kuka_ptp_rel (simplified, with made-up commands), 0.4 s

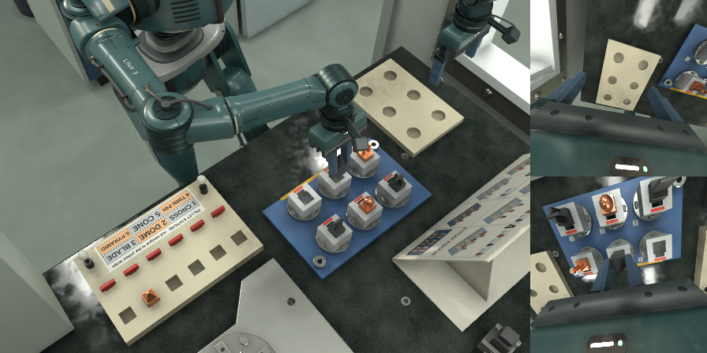R joints 89 14 -92 80 -100 85 -106, 529 -25 122, 17 -2 -99, -13 -99 0, 24. L joints 98 43 -95 71 95 -93 24, 562 302 184, 0 0 -100, -8 -100 0, 110. Torso joints 420. Base. Camera 887 -568 1085, -39 36 -85, 71 71 -2

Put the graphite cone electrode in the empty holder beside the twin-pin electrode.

R: PTP_REL {A1 -2.84, A2 -0.37, A3 -1.78, A4 -0.68, A5 -2.33, A6 -2.88, A7 0.42}
R: GRIP(0.5)
L: PTP_REL {A1 0.01, A2 0.04, A3 0.00, A4 0.06, A5 0.00, A6 0.01, A7 0.02}
